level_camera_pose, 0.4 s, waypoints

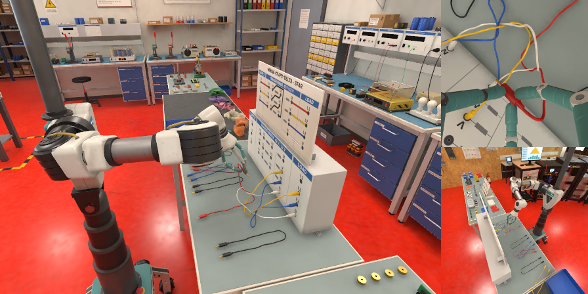R 92 612 925, 45 89 11, -46 12 88, 15, tips 0 -20 200, 10 1 196, -10 1 196. Base. Camera 1619, -1 48 88, 100 1 0
R523653481545589511454512588015t500500500i500500500m500500500 B500500500

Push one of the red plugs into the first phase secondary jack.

R538647484557581513418554522011i482498493m518498493
